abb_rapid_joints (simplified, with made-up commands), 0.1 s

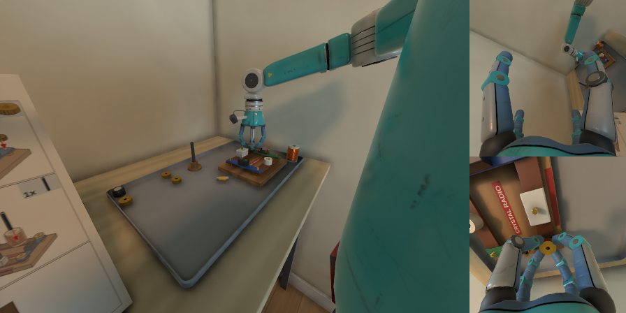R joints 44 86 -56 89 -89 74 -109, 425 -539 56, 1 0 -100, 53 -85 0, 21, tips 0 -17 123, 18 0 123, 0 17 122, -16 0 123. L joints 62 39 -28 139 -121 50 -73, 339 -20 425, 28 -96 -7, -92 -25 -29, 126, tips 0 73 123, 73 0 123, 0 -73 123, -73 0 123. Torso joints 426. Base. Head -51 24. Camera 135 -72 253, 57 -71 -41, -78 -62 0
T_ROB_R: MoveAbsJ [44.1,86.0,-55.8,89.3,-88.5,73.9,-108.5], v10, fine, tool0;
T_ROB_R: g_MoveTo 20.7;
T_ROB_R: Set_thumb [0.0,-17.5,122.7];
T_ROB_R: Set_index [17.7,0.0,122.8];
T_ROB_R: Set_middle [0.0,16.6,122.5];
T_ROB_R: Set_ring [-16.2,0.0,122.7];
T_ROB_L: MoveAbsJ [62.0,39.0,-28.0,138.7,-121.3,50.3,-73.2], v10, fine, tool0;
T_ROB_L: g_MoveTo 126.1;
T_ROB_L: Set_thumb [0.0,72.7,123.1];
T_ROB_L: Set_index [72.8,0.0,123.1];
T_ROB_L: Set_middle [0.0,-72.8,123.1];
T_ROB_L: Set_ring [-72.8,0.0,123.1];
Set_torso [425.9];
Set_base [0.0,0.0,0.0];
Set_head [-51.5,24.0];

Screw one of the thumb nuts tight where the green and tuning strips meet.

T_ROB_R: MoveAbsJ [44.2,85.7,-55.6,89.0,-88.8,74.3,-80.2], v20, fine, tool0;
T_ROB_R: g_MoveTo 5.0;
T_ROB_R: Set_thumb [0.0,-6.7,116.7];
T_ROB_R: Set_index [-1.3,0.0,113.6];
T_ROB_R: Set_middle [0.0,-1.2,113.3];
T_ROB_R: Set_ring [1.7,0.0,113.4];
T_ROB_L: MoveAbsJ [61.9,39.0,-28.1,138.7,-121.4,50.2,-73.3], v20, fine, tool0;
Set_base [-0.1,0.0,0.0];
Set_head [-51.4,23.9];
